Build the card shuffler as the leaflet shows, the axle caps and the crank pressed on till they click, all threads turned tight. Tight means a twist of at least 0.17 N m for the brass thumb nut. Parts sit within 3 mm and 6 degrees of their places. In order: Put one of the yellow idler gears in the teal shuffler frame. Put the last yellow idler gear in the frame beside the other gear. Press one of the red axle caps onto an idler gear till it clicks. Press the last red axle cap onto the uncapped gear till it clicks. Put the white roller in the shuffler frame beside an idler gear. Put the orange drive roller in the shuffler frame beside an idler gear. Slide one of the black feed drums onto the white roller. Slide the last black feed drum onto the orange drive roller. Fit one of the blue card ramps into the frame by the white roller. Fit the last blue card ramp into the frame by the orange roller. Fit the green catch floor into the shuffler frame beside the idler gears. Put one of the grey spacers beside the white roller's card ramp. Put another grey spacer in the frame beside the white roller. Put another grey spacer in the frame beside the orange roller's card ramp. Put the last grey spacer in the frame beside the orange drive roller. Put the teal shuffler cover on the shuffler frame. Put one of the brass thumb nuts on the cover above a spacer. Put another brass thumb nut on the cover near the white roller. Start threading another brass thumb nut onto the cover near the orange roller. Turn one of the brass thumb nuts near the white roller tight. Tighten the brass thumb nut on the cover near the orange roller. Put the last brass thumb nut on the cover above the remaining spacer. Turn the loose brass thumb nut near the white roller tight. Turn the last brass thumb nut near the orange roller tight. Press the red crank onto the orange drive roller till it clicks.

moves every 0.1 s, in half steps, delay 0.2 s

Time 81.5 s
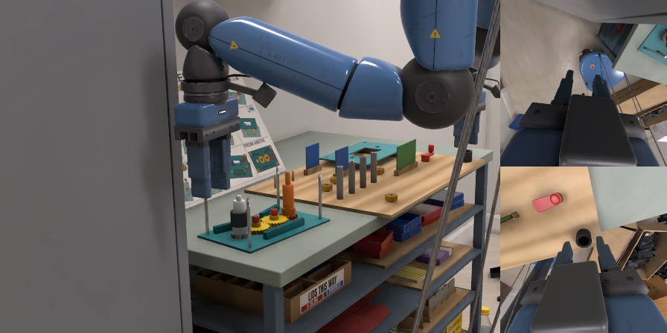C513 R628599685500600500571501571047e613524608 L478570502500600500553500585039e552532478

R498514501
R497530502
R497532500
R499526498
R500514500
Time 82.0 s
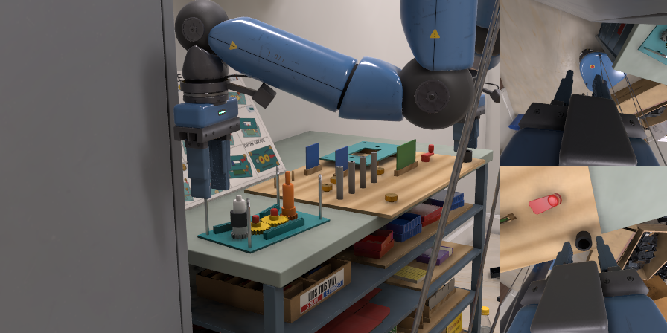C513 R627603685500600500571500571047e613523609 L478570502500600500553500585039e551532478

hold
hold
hold
R502500499500498500480
hold
R500500500
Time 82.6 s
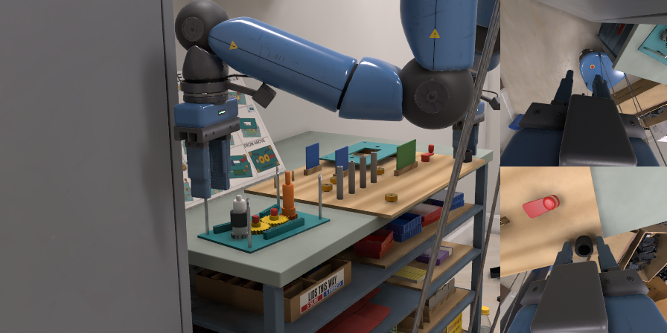C513 R627605685500600500570500571047e614523610 L478570502500600500553500585039e552532478

hold
hold
hold
R498496497
R486482488
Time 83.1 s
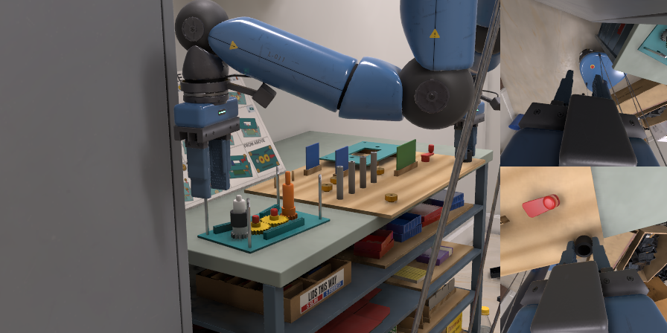C513 R627605685500600500570500571032e614523610 L478570502500600500553500585039e552532478

R470468475
R447464457
R427468439
R419474430
R416478430
